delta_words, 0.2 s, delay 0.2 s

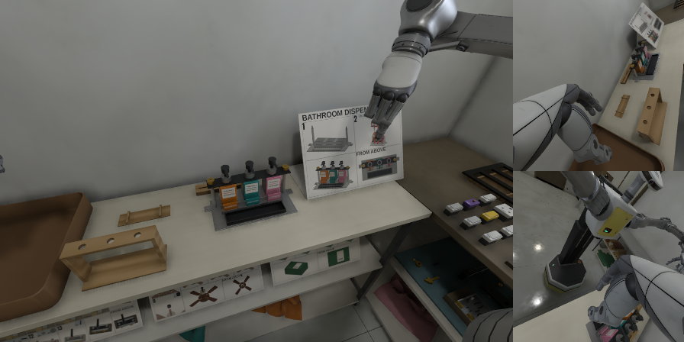R 281 238 450, 0 100 5, -59 4 -81, 20, tips 14 25 134, 16 76 135, 7 47 80, -11 44 71. L -502 251 289, 0 100 1, -36 1 -93, 69, tips 12 -8 134, 26 -93 135, 7 -94 135, -11 -43 71. Base. Head -16 39. Camera 580, 0 63 78, 100 0 0

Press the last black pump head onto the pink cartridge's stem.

R right 0 tipaway 0 close 1t500500500i500500500m500500500r500500500 L left 35 up 1 near 17 ccw 2t500500500i500500500m500499500r500499499 B500500500
